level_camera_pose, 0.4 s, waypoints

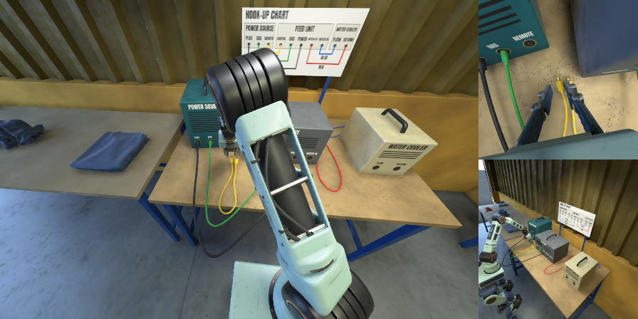R -42 580 597, -1 93 36, 100 0 5, 30. Base. Camera 662, 0 72 69, 100 0 0
R490645399499593536600500505030 B500500500

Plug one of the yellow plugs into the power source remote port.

R490649400498593537600500505030
